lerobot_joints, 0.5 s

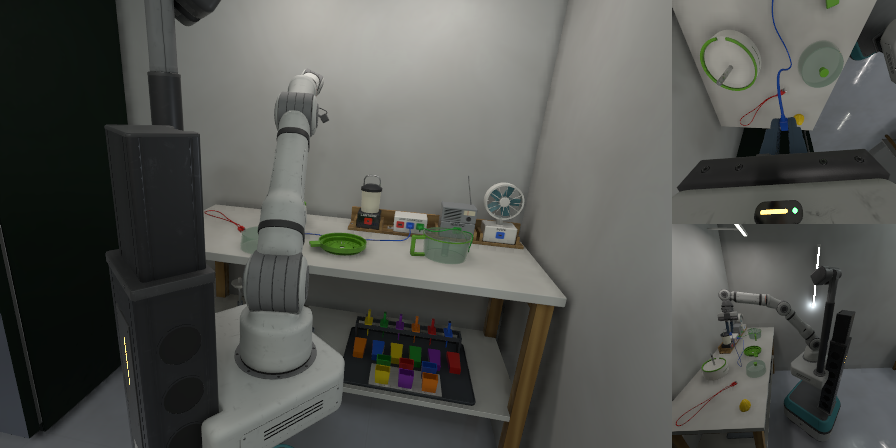R joints -49 36 46 22 98 -89, 402 527 305, -30 23 -93, -62 -78 1, 11. Torso joints 331. Base. Camera -298 -581 452, 62 73 -30, 77 -64 6
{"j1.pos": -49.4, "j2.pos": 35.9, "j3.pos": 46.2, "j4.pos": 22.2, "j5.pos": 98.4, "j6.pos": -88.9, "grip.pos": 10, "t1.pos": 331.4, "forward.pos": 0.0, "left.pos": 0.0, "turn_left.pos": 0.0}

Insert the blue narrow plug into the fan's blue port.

{"j1.pos": -49.2, "j2.pos": 35.8, "j3.pos": 46.4, "j4.pos": 22.3, "j5.pos": 98.3, "j6.pos": -89.1, "grip.pos": 6, "t1.pos": 331.4, "forward.pos": 60.7, "left.pos": -1.2, "turn_left.pos": -18.9}
